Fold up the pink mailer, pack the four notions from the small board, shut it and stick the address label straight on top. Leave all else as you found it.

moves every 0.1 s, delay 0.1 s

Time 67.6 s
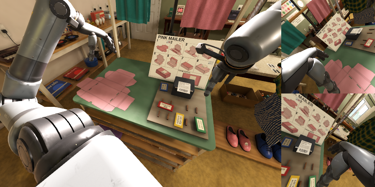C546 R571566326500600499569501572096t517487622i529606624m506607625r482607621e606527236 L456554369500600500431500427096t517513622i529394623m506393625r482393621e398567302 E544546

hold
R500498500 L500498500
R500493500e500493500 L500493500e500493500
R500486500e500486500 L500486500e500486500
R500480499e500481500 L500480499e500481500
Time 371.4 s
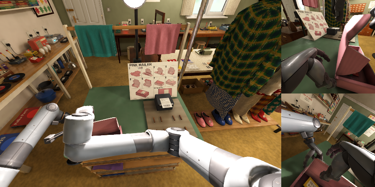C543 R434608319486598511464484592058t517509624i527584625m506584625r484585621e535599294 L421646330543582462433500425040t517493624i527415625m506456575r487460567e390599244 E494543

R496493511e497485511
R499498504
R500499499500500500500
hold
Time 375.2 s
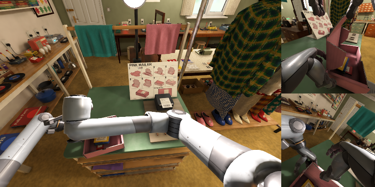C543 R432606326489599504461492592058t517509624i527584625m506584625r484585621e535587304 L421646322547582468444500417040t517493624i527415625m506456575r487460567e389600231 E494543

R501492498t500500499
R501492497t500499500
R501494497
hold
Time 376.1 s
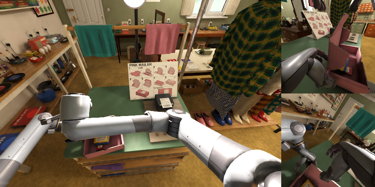C543 R432602325489599504461491592059t517509623i527584625m506584625r484585621e535586304 L421646322547582468444500417040t517493624i527415626m506456575r487460567e389600231 E494543

R499500507
R499502505
R500504501
R501505499
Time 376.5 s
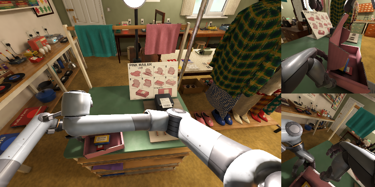C543 R432603328488599504461492592059t517509623i527584625m506584625r484585621e534585304 L421646322547582468444500417040t517493624i527415626m506456575r487460567e389600231 E494543

R501505499
R501506498
R501507497
hold
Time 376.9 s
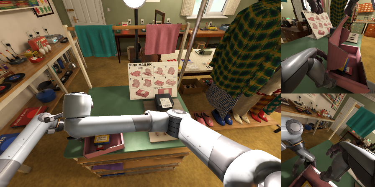C543 R432604327488599504461492592059t517508623i527584625m506584625r484585621e535586304 L421646322547582468444500417040t517493624i527415626m506456575r487460567e389600231 E494543

Rt499501501
Rt499502501
hold
Li500500499
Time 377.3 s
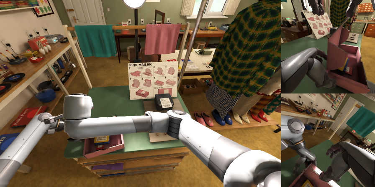C543 R432605326488599504460492592060t517507624i527584625m506584625r484585621e535587304 L421646322547582468444500417040t517493624i527415626m506456575r487460567e389600231 E494543

hold
R500503500t500499500i500498500m500497500r500497500
R501506496t500498500i500496500m500495500r500495500
R503509491i500496500m500495500
R504511488i500501500m500500499r500495500
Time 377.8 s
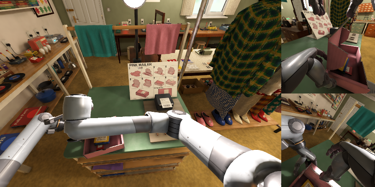C543 R432605326488599504460492591059t517506624i527582625m506582625r484582621e535587303 L421646322547582468444500417040t517493624i527415625m506456575r487460567e389600231 E494543

R504512488t500509500i500498500m500499500r500498500
R504514489t501519499i499493499m500497499e506505498
R504515489t501529497i499487498m500493499
R504517489t502528495i499485497m500491498
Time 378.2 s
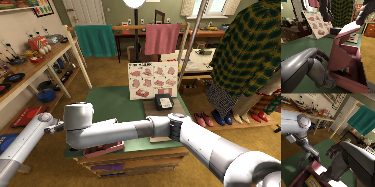C543 R434609320488599504460492591053t516510624i526579625m506579624r485579621e537590302 L421646322547582468444500417040t517493624i527415625m506456575r487460567e389600231 E494543

R503519489t501497501i500504501m500501501
R502519489t501486502 Li500501501
R502520490t500480503
R503522490t500487500
